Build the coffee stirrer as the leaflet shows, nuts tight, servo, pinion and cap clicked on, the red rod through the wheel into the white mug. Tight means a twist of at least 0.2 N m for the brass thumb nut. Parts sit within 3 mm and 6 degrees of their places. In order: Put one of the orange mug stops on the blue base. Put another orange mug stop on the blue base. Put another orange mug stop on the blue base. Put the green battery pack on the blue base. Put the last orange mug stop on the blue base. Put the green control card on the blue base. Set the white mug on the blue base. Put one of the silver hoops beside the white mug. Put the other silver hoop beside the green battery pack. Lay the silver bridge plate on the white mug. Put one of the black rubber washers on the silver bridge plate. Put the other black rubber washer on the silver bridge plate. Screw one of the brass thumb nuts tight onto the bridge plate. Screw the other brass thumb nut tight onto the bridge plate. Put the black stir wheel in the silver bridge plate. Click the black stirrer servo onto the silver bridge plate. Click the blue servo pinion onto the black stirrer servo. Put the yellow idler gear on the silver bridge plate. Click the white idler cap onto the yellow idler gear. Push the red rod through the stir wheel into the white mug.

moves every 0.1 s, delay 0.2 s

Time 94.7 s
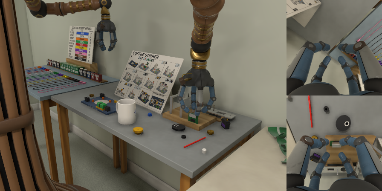C518 R560595488500600500501500600050t500465679i535500679m500535679r465500679e532472401 L441549647500600500425500434042t500531679i531500679m500469679r469500679e337488638

hold
R496505503t500505500i495500500m500494500r505500500
R494512505500499500500
R495515503t500505500i494500500m500494500r506500500
R498514501t500505500i494500499m500494499r506500499
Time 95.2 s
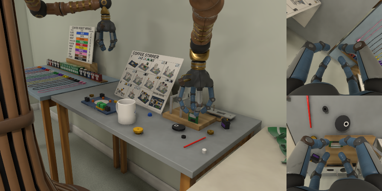C518 R559596489500600500500500600045t500468679i533500679m500532679r467500679e532473402 L441549647500600500425500434042t500531679i531500679m500469679r469500679e337488638

R499508500500500500500t500505501i494500500m500494500r506500500
Rt500505500i495500500m500494500r505500500
Rt500505500i495500500m500495500r505500500
Rt500506500i494500500m500494500r506500500
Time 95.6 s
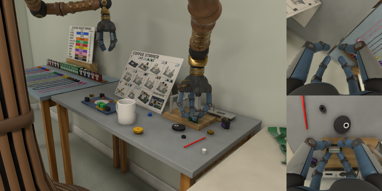C518 R559602490500600500500500600031t500474679i526500679m500525679r474500679e532477404 L441549647500600500425500434042t500531679i531500679m500469679r469500679e337488638

R499499500t500505500i495500500m500494500r505500500
Rt500501500i494500500m500499500r501500500
Rt500505497i493500496m501493496r507500496
Rt500509494i488501492m501486491r514500492
